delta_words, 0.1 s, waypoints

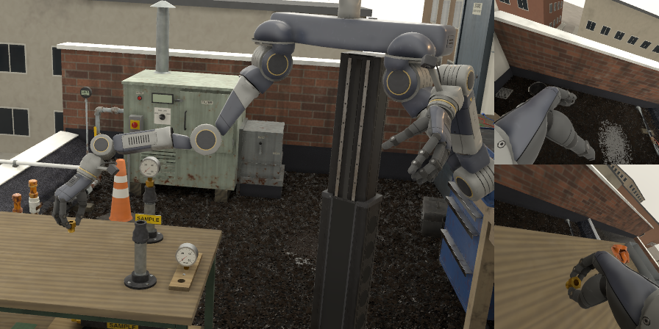R -471 675 1608, -1 100 0, -74 0 -68, 17, tips 15 31 124, 24 62 125, 5 64 125, -10 43 56, -22 42 51. L 332 314 1176, -75 66 -8, -27 -20 94, 96, tips 15 12 123, 21 -106 124, 4 -106 125, -13 -107 122, -28 -104 102. Base. Camera 803, 2 28 96, 100 -5 0

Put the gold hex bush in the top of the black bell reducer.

R right 32 up 25 near 15 ccw 18 close 16t502521492i498489496m500488495r500500500l501499501 L left 1 B500500500
